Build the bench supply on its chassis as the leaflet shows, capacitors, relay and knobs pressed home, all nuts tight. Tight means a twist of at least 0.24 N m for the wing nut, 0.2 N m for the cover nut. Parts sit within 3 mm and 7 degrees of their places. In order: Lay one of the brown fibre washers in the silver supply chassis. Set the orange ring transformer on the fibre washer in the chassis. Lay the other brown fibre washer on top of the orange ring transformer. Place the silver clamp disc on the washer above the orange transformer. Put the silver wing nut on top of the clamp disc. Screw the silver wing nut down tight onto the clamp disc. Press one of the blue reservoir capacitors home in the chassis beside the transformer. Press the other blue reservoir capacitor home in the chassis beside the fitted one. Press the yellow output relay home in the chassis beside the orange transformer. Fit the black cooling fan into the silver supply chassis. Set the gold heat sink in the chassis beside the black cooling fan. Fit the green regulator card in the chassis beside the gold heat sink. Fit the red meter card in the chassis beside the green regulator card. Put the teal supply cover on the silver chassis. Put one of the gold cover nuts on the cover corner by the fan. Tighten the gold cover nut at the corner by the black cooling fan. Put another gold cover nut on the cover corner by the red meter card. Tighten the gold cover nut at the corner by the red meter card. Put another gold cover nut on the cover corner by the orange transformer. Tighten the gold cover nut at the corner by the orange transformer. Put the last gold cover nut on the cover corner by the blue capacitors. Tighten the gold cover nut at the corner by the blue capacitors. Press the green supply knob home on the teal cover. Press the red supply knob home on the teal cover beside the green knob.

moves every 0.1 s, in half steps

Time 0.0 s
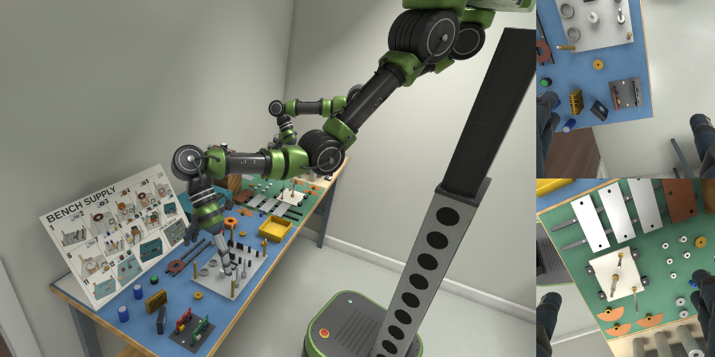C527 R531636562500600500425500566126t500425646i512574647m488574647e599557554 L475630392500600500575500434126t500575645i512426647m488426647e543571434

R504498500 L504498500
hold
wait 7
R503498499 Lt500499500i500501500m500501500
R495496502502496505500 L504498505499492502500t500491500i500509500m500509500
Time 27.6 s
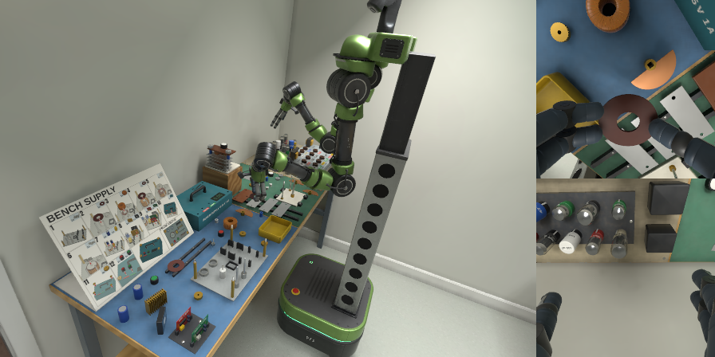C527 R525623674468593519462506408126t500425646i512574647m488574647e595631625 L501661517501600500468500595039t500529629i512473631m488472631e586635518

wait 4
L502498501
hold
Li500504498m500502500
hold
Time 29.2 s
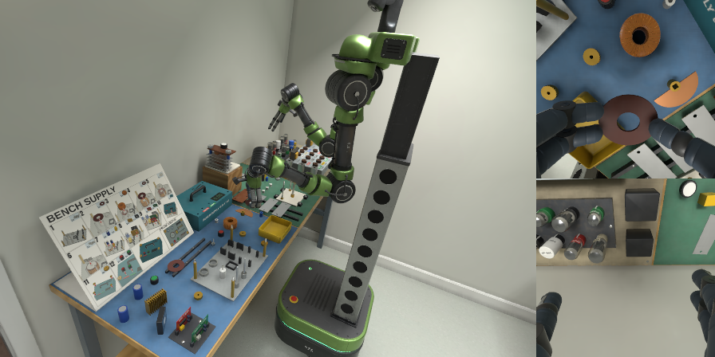C527 R521623658468593519462506408126t500425646i512574647m488574647e591631608 L497661501500600500468500595039t500529629i512473630m488473631e581635502

B487560498
B487564498
B487567498
L499500497 B486568498
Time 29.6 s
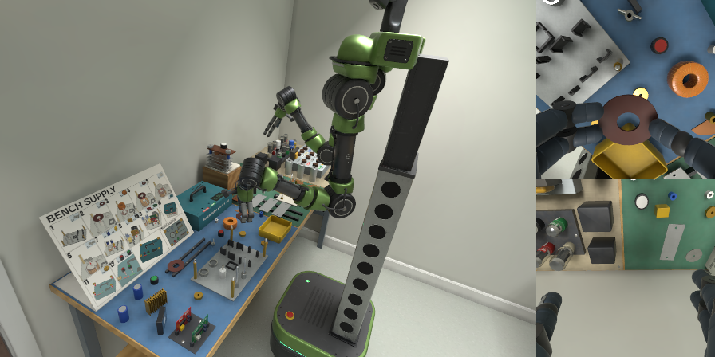C527 R515623632468593519461506408126t500425646i512574647m488574647e585631582 L490661476500600500469500595039t500529629i512473630m488473631e575635475

B486567498
B486564499
B487560499
B489554498
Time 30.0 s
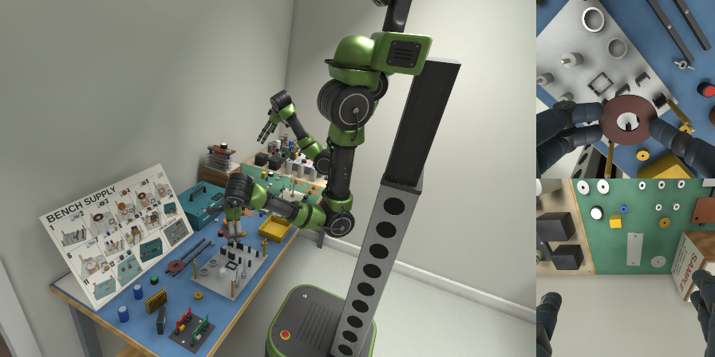C527 R508623605468593520461506408126t500425646i512574647m488574647e578631555 L482662448500600500469500595039t500529629i512473630m488473631e567635449

B491547498
B492538499
B493529500
B496519500
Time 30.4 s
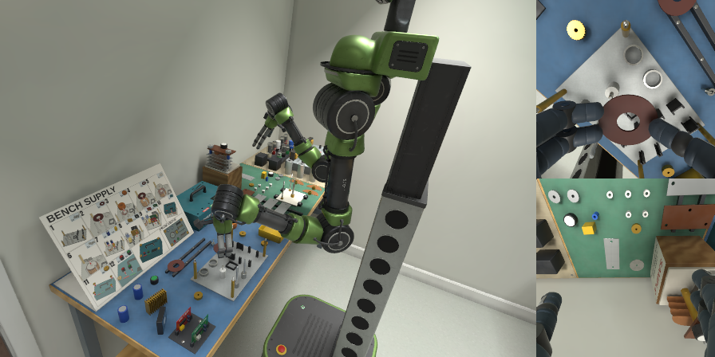C527 R504623589468593520460506408126t500425646i512574647m488574647e574631539 L477662432500600500469500595039t500529629i512473630m488473631e563635432

B498510500
hold
hold
hold
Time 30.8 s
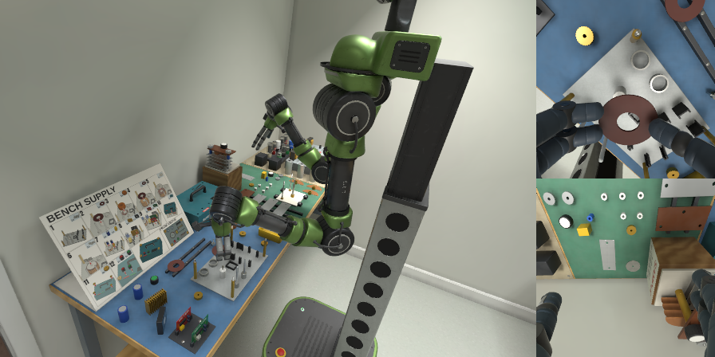C527 R503623587468593520460506408126t500425646i512574647m488574647e573631536 L477661430500600500469500595039t500529629i512473630m488473631e562635430

hold
hold
hold
hold
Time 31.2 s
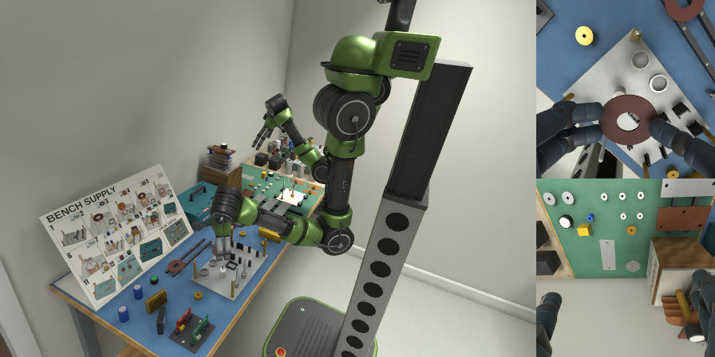C527 R503623587468593520460506408126t500425646i512574647m488574647e573631536 L477661430500600500469500595039t500529629i512473630m488473631e562635430

hold
hold
L505510498
L508524498
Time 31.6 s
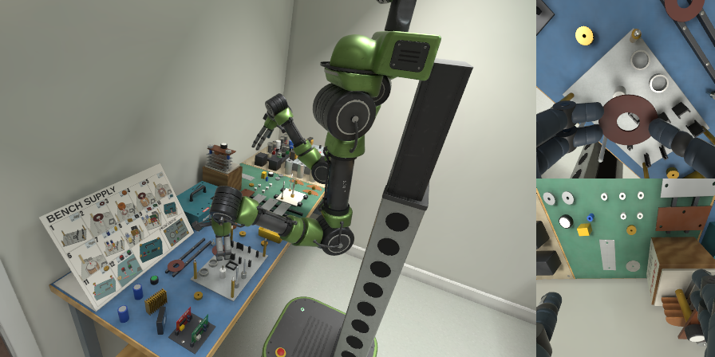C527 R503623587468593520460506408126t500425646i512574647m488574647e573631536 L477662430500600500469500595039t500529629i512473630m488473631e562635430

L514542496500498500500
L516552495
L516552495500496500500
L514542496
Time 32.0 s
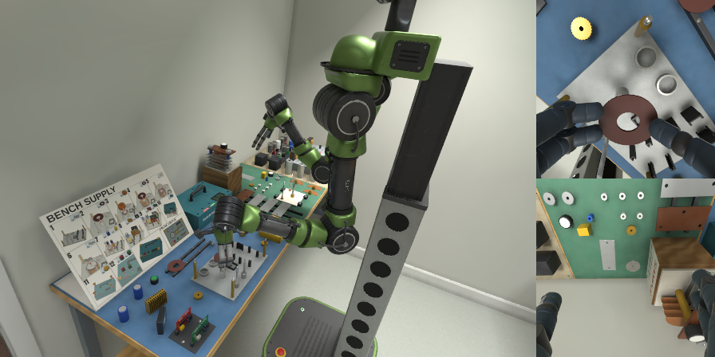C527 R503623587468593520460506408126t500425646i512574647m488574647e573631536 L479669430500600500468500595039t500529629i512473630m488473631e566634431

L511526497
L505512498
hold
hold
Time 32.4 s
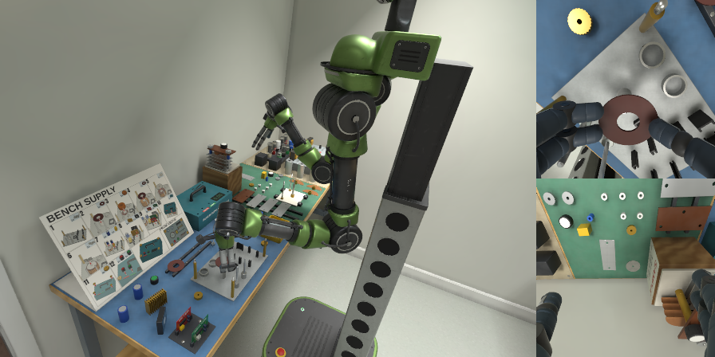C527 R503623587468593520460506408126t500425646i512574647m488574647e573631536 L480672429500600500467500595039t500529629i512473630m488473631e568634431

hold
L498506495502500497500
L497516489504500493500
L497528489505500491500
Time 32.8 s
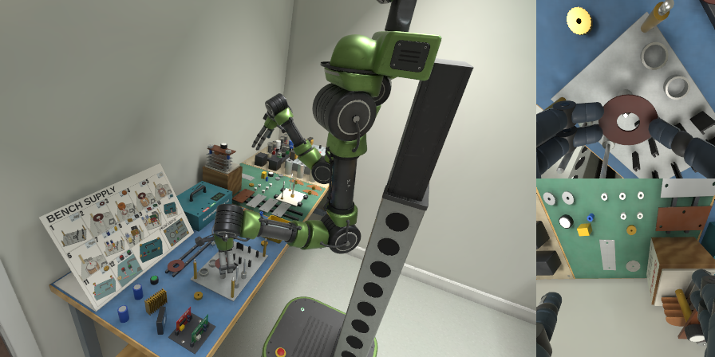C527 R504623587468593520460506408126t500425646i512574647m488574647e573631536 L480674429502600501468500595039t500529629i512473630m488473631e567634431

L498534492
L500532496
L501524498
L503516499
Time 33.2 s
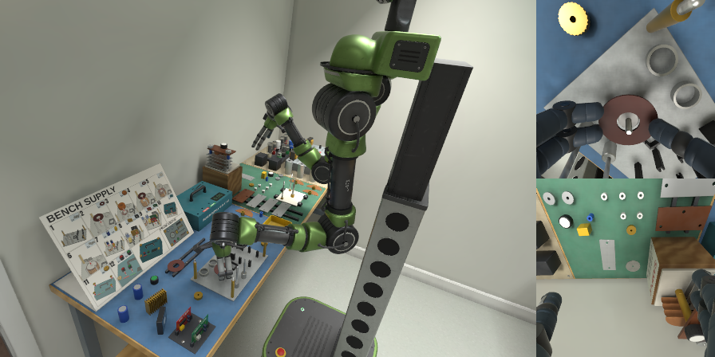C527 R503623587468593520460506408126t500425646i512574647m488574647e573631536 L479679428505600502468499595039t500529629i512473630m488473631e566634431

L503512499
hold
hold
hold
hold
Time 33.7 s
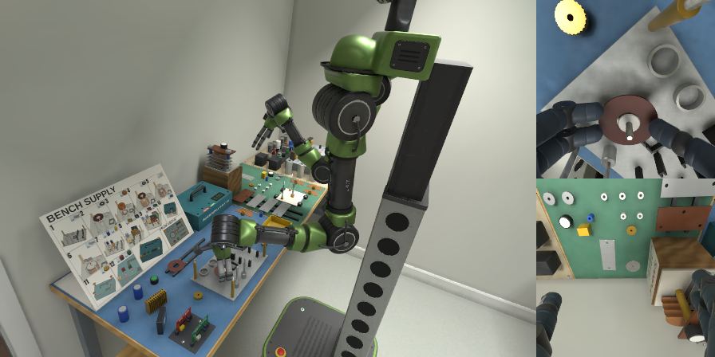C527 R503623587468593520460506408126t500425646i512574647m488574647e573631536 L479680428505600502468499595039t500529629i512473630m488473631e566634431

L502510501
L502520501
L502530501
L503532499
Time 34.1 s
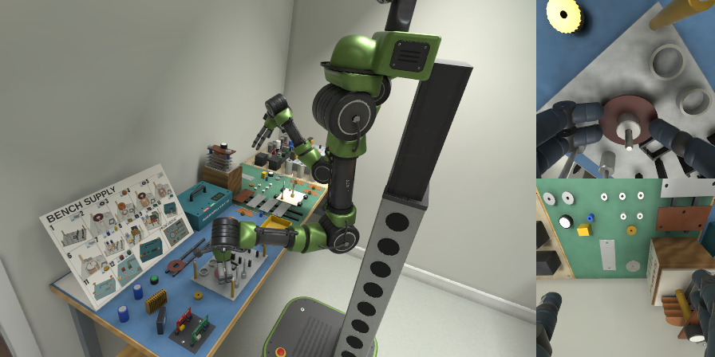C527 R503623587468593520460506408126t500425646i512574647m488574647e573631536 L479683428505600502468499595039t500529629i512473630m488473631e566634431

L501528498
L501522498
hold
hold
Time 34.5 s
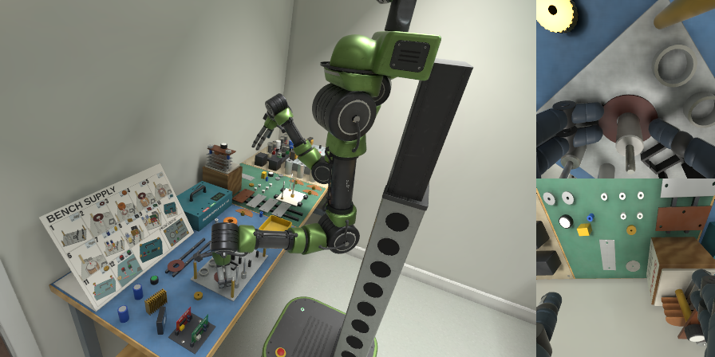C527 R503623587468593520460506408126t500425646i512574647m488574647e573631536 L479687428505600502468499595039t500529629i512473630m488473631e566634431

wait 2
Lt500497500i500503499
Lt500499500i500501500m500501500
Lt500501500i500499500m500499500
Lt500502500i500498500m500497500
Lt500504501i500496500m500496500
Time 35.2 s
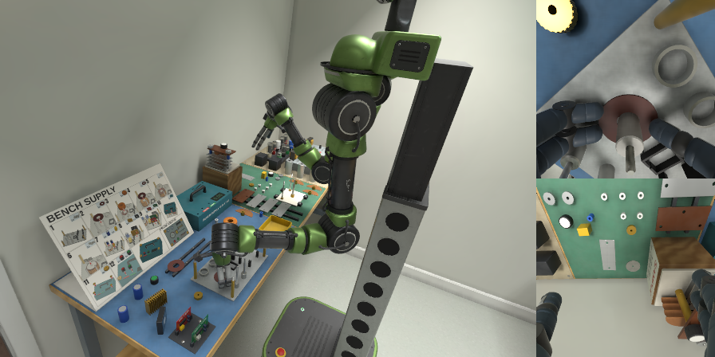C527 R503623587468593520460506408126t500425646i512574647m488574647e573631536 L479687428504600502468499595041t500530629i512472630m488472631e566634431

Lt500505503i500495502m500495501
Lt500506504i500495502m500495502
Lt500506504i500497502m500497502
Lt500506504i500497502
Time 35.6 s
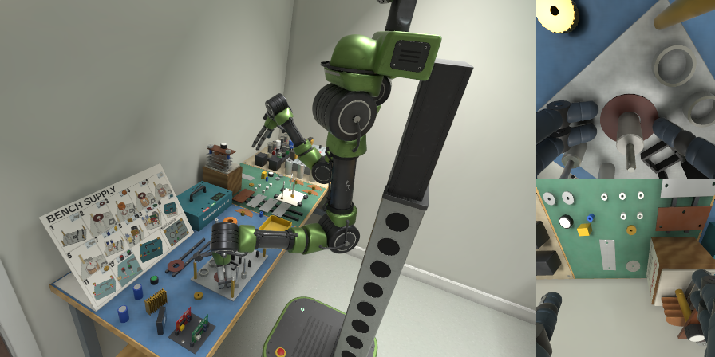C527 R504623587468593520460506408126t500425646i512574647m488574647e573631536 L479686428504600503467499595050t500533632i512467632m488466633e566634431

L502494501
L502486501t500505503i500499501
L502472501t500505502
L502458501t500501500
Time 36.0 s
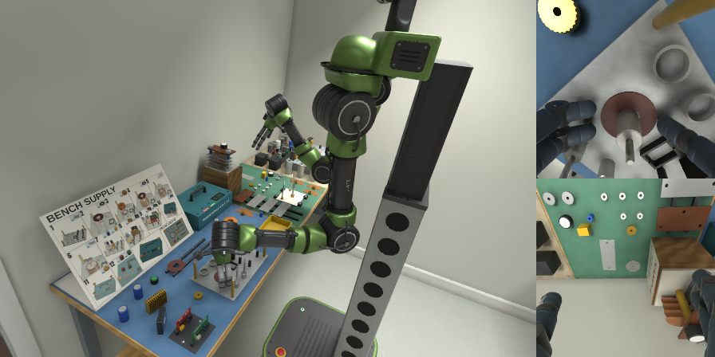C527 R503623587468593520460506408126t500425646i512574647m488574647e573631536 L479685428504600503467499595056t500539635i512466634m488466633e566634431

L503454499t500497498
L503458499t500496497
L503472499
hold
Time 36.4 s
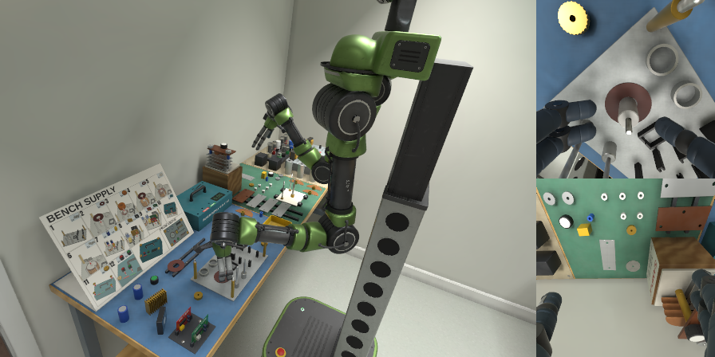C527 R504623587468593520460506408126t500425646i512574647m488574647e573631536 L480679428504600502468499595053t500536633i512466634m488466633e566634431

hold
hold
hold
L501490498
L501478498
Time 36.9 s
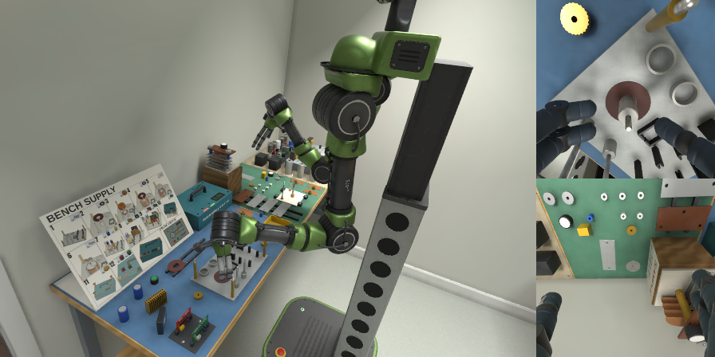C527 R503623587468593520460506408126t500425646i512574647m488574647e573631536 L480677428505600502468499595052t500535632i512466634m488466633e565634431

L501458498
L500442500
L502426501
L502420501
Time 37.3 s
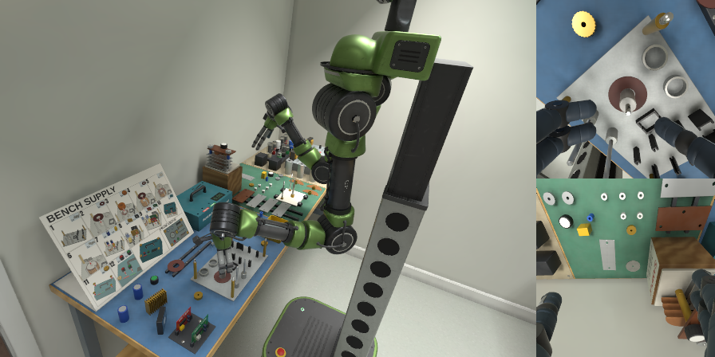C527 R503623587468593520460506408126t500425646i512574647m488574647e573631536 L479669428504600502467499595052t500535632i512466634m488466633e564635431

L503428499
L503444499
L503466499
hold
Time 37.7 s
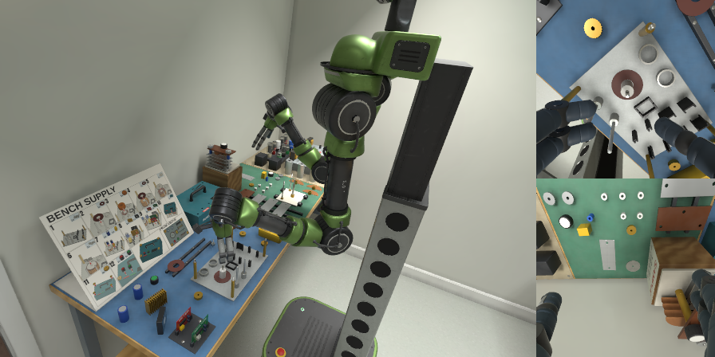C527 R503623587468593520460506408126t500425646i512574647m488574647e573631536 L479660428504600502467499595052t500535632i512466634m488466633e561635430

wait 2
L501498498
hold
Lt500502502i500499501m500498502
Lt500511509i500490508m500490509
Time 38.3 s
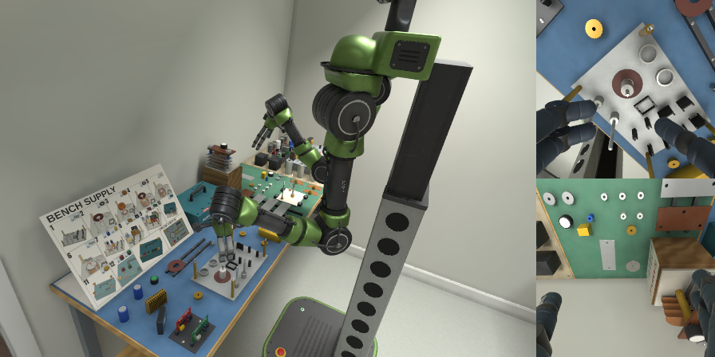C527 R503623587468593520460506408126t500425646i512574647m488574647e573631536 L479659428504600502468499595053t500535632i512465634m488465634e560635430

Lt500526513i500476513m500475513
Lt500534511i500468511m500469511
Lt500528505i500473505m500473505
hold
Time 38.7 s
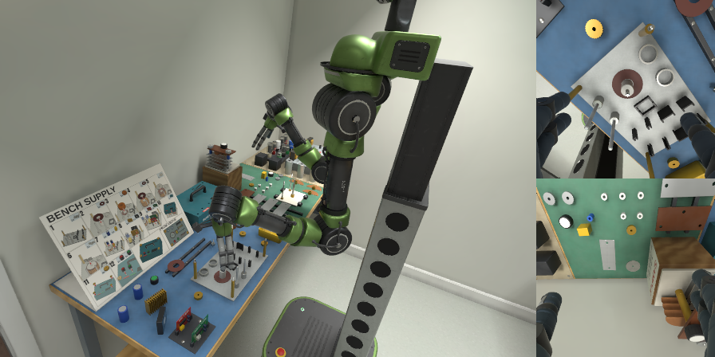C527 R503623587468593520460506408126t500425646i512574647m488574647e573631536 L479659428504600502468499595119t500569646i512433647m488433647e560635430

Li500493499m500493499
Li500497500
Lm500499500
L501500510t500492500i500510500m500509500
L500498525t500488500i500513500m500513500
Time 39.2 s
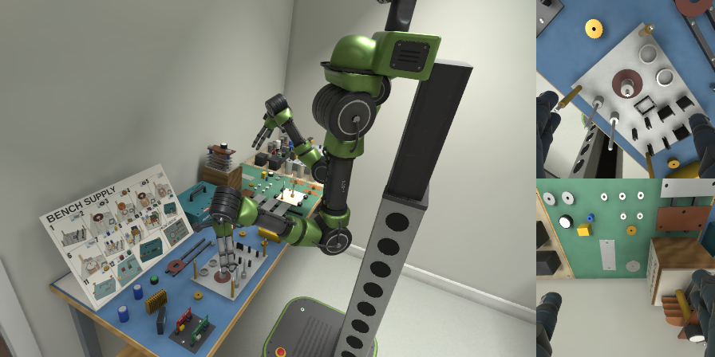C527 R503623587468593520460506408126t500425646i512574647m488574647e573631536 L479659428504600502468499595126t500575646i512426647m488426646e560635430

L499498550i500511500
L499498580t500490499i500511499m500511499
L498498605499500502500t500490500i500511500m500512500
L497498620t500489500i500512500m500512500
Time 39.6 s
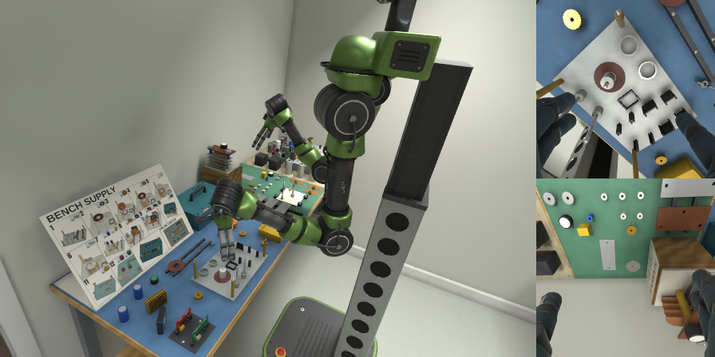C527 R503623587468593520460506408126t500425646i512574647m488574647e573631536 L479659439505600502467500595097t500559646i512444647m488445646e562635428

L496498629501500503500t500489500i500512500m500511500
L496498633501500503500t500490500i500505500m500505500
L497498636501500503500t500496500i500505500m500505500
L497498636501500503500t500501500i500501500m500501500
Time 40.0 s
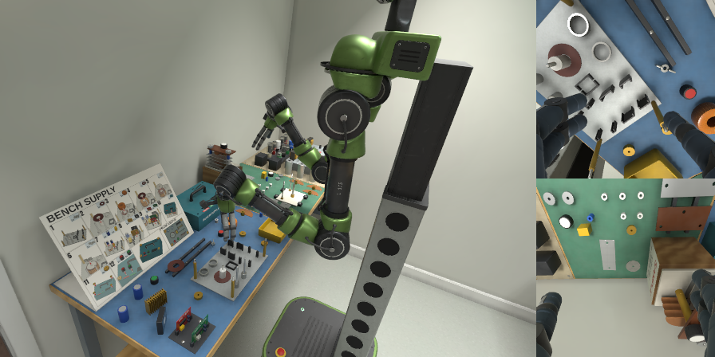C527 R503623587468593520460506408126t500425646i512574647m488574647e573631536 L478659459504600501468501595076t500547646i512454647m488454646e560635425

L497498636502500504500t500492499i500508500m500508500
L495498635502500505500t500497500i500501500m500501500
L498500634t500490499i500508500m500508500
L496504633t500502500i500498500m500498500
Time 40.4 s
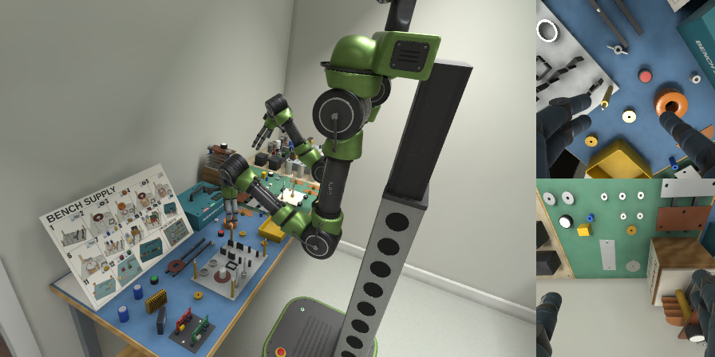C527 R503623587468593520460506408126t500425646i512574647m488574647e573631536 L477659481502600500468500595067t500543645i512458647m488458646e552636426

L497520623501500503500
L497546599
L500562569
L502562538
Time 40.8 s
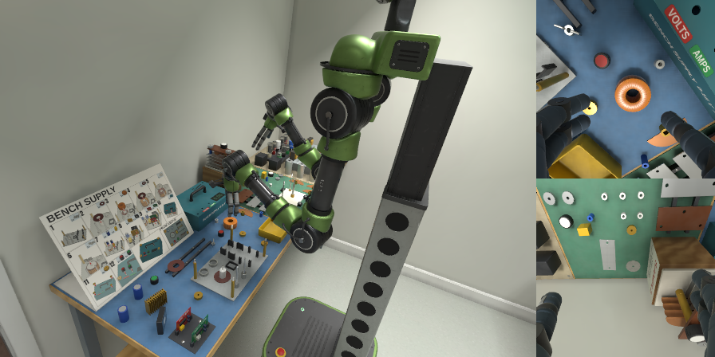C527 R503623587468593520460506408126t500425646i512574647m488574647e573631536 L477665499501600500468501595071t500545645i512457647m488457646e546636430

L502546517
L502526504
hold
L501502498
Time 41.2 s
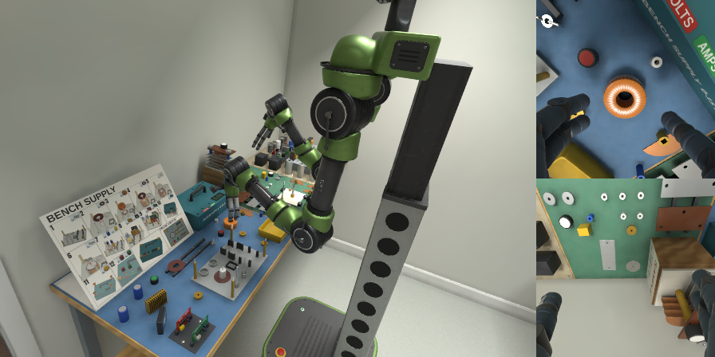C527 R504623587468593520460506408126t500425646i512574647m488574647e573631536 L477670501501600500468500595072t500545645i512456647m488457646e546636430

hold
hold
hold
L501512498
L501524498499500502500
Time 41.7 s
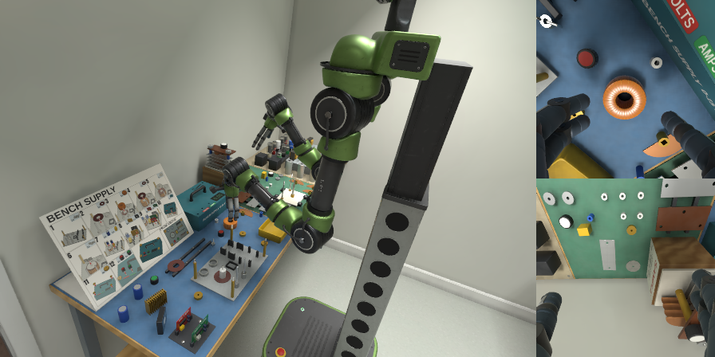C527 R504623587468593520460506408126t500425646i512574647m488574647e573631536 L477671501501600500468500595072t500545645i512456647m488457646e546636430

L501542498
L501550498
L501548498
L501540498
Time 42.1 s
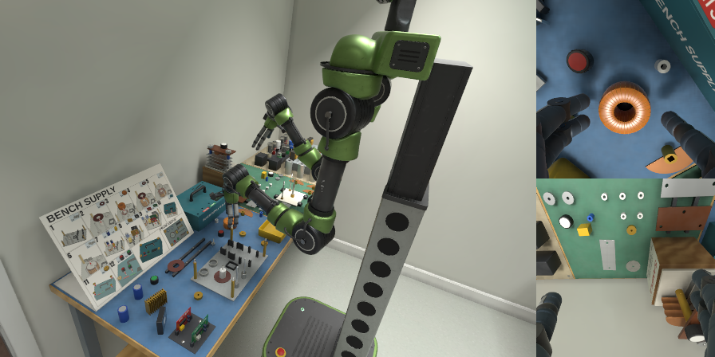C527 R504623587468593520460506408126t500425646i512574647m488574647e573631536 L477679501500600500468500595072t500545645i512456647m488457646e547636429

L501530498
L501522498
hold
hold
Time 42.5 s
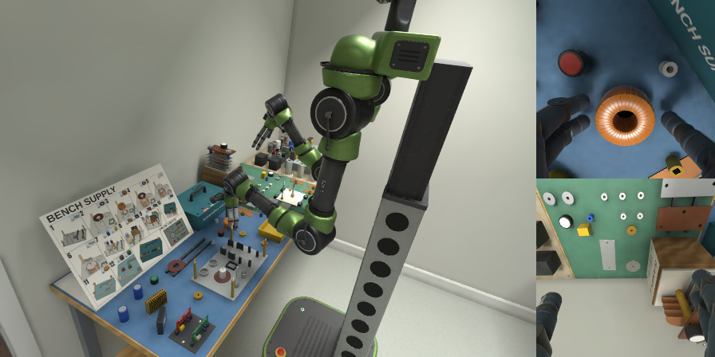C527 R504623587468593520460506408126t500425646i512574647m488574647e573631536 L477683501500600500468500595072t500545645i512456647m488457646e548636428

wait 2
Lt500495500i500505500m500505500
hold
Lt500495500i500505500m500505500
Lt500495500i500505500m500505500
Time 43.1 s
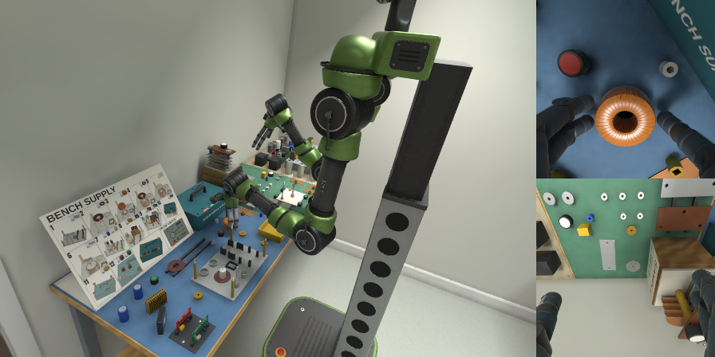C527 R504623587468593520460506408126t500425646i512574647m488574647e573631536 L477683501500600500468500595062t500540645i512461647m488461646e548636428

Lt500495500i500505500m500505500
Lt500495500i500505500m500505500
Lt500495500i500505500m500505500
Lt500495500i500505500m500505500
Lt500501500i500505500m500499500
Lt500496499i500503499m500503499
Lt500487497i500509498m500510498
Lt500478495i500515497m500516497
Lt500477493i500516496m500517496
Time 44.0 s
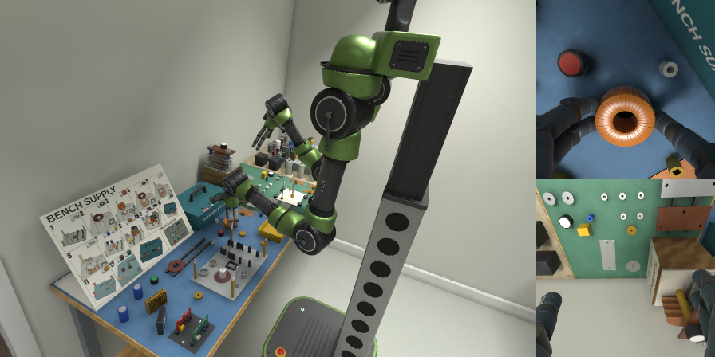C527 R503623587468593520460506408126t500425646i512574647m488574647e573631536 L477683501500600500468500595049t500533645i512468646m488466646e548636428

Li500517496m500518496
Lt500478494
Li500518496m500519496
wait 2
L503484499
L503468499
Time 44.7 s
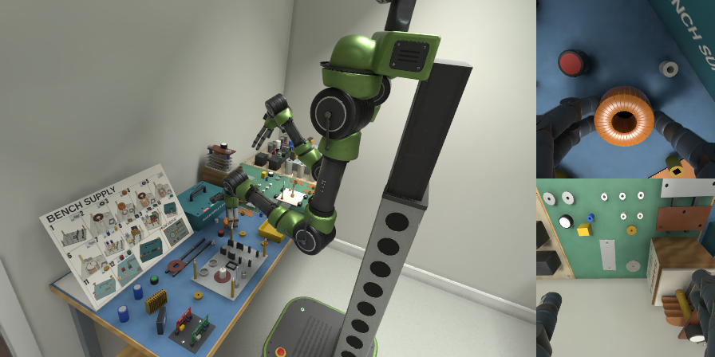C527 R503623587468593520460506408126t500425646i512574647m488574647e573631536 L477682500500600500468500595049t500533645i512468646m488466646e548636428

L502442501
L502424497
L501408473
L505406443
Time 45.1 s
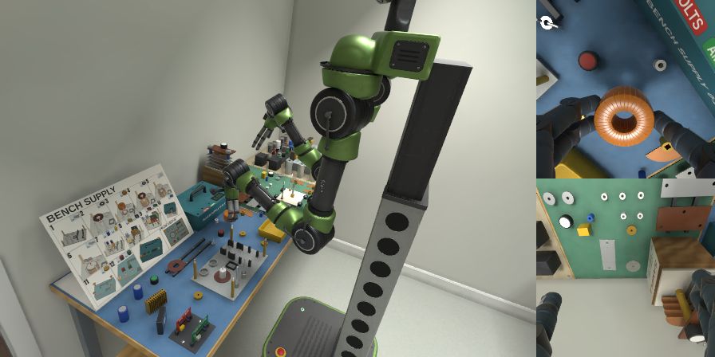C527 R503623587468593520460506408126t500425646i512574647m488574647e573631536 L477670499500600500468500595049t500533645i512468646m488466646e547636429

L505412413
L507422394
L508434380
L508448371
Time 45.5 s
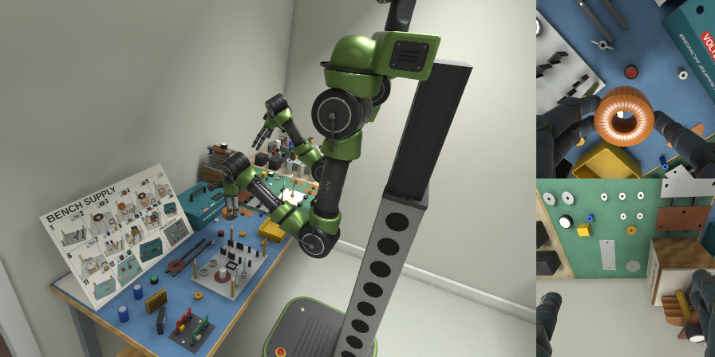C527 R504623587468593520460506408126t500425646i512574647m488574647e573631536 L477659485500600501468499595049t500533645i512468646m488466646e552636426

L509464367497500501500
L508480364
L509496363
L509508363
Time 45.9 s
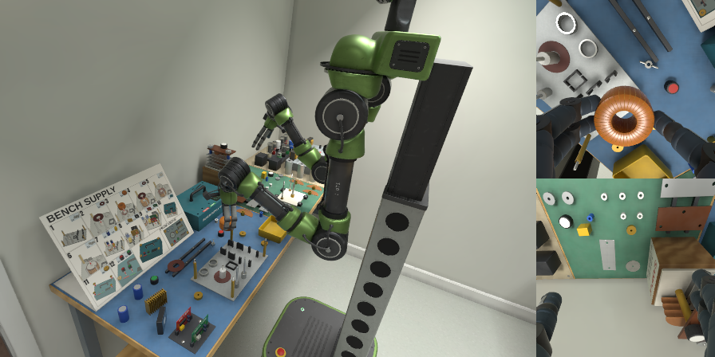C527 R503623587468593520460506408126t500425646i512574647m488574647e573631536 L478655463499600500467500595049t500533645i512468646m488466646e559635424

L508522364498500499500
L509532367
L508542376
L508546388
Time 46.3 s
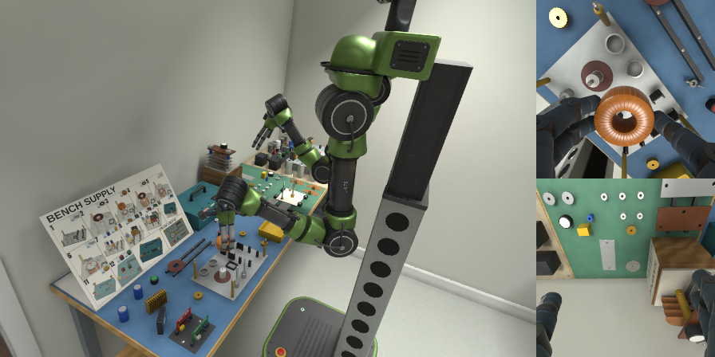C527 R503623587468593520460506408126t500425646i512574647m488574647e573631536 L479660442500600500467500595049t500533645i512468646m488466646e565634427

L507542410
L506532432
L505520459
hold
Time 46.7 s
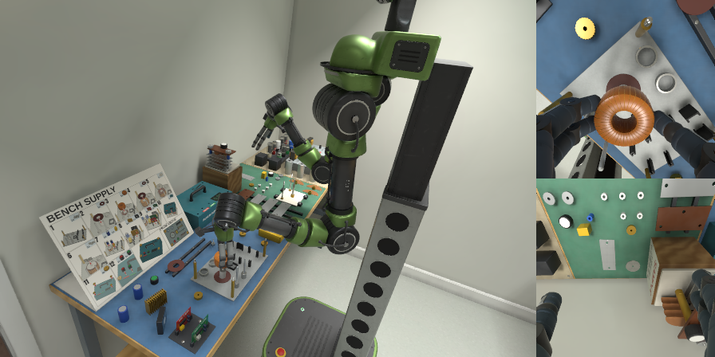C527 R503623587468593520460506408126t500425646i512574647m488574647e573631536 L479666429500600500468500595049t500533645i512468646m488466646e566634431

hold
L501498498498500499500
hold
hold
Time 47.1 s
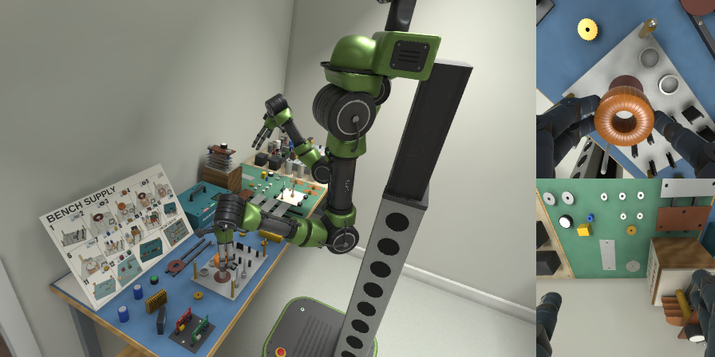C527 R503623587468593520460506408126t500425646i512574647m488574647e573631536 L479666429500600499468501595049t500533645i512468646m488466646e566634431

L502508501
L503520499497500501500
L503530499
L503532499499500502500
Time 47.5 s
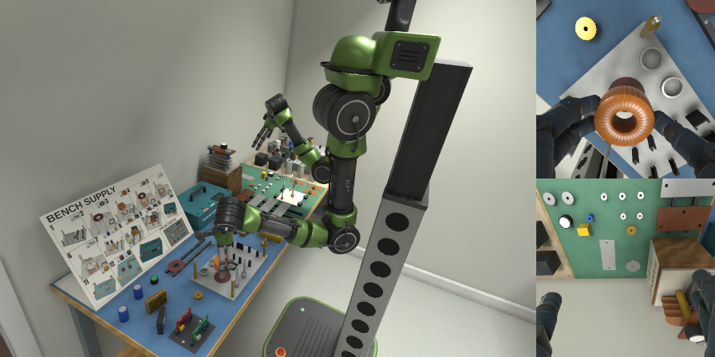C527 R503623587468593520460506408126t500425646i512574647m488574647e573631536 L479670429500600498468502595049t500533645i512468646m488466646e567634431

L502526501
L502518501
L502510501
L503508499
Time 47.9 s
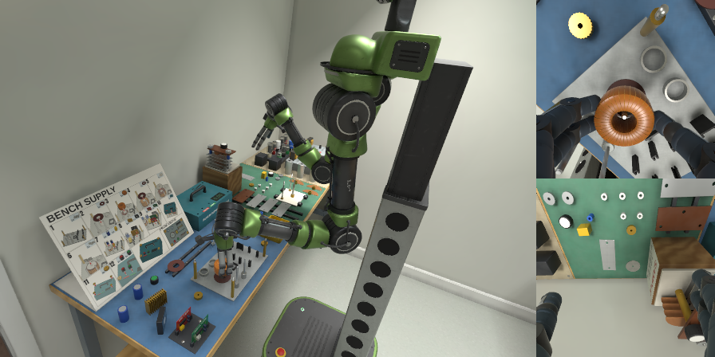C527 R503623587468593520460506408126t500425646i512574647m488574647e573631536 L479673429500600498468502595049t500533645i512468646m488466646e568634431

hold
hold
hold
hold
L501508498
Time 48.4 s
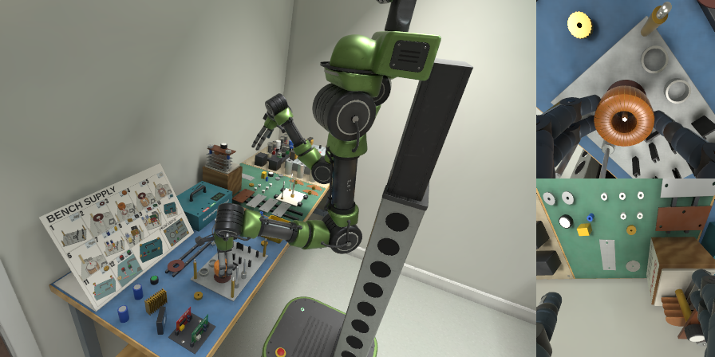C527 R503623587468593520460506408126t500425646i512574647m488574647e573631536 L479674429500600498468502595049t500533645i512468646m488466646e568634431

L501518498
L503526499
L503528499
L503524499
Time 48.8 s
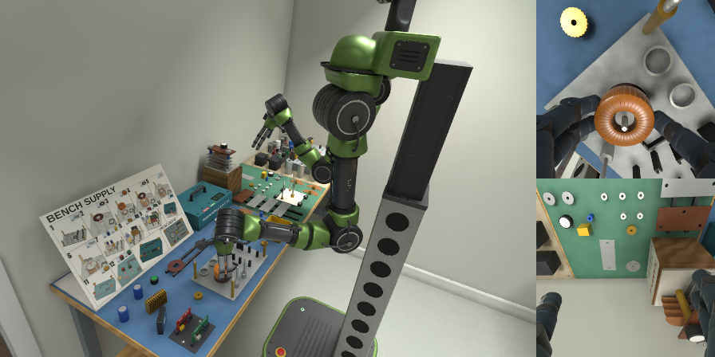C527 R503623587468593520460506408126t500425646i512574647m488574647e573631536 L479678429500600498467501595049t500533645i512468646m488466646e569634431

L503518499
L503510499
hold
hold
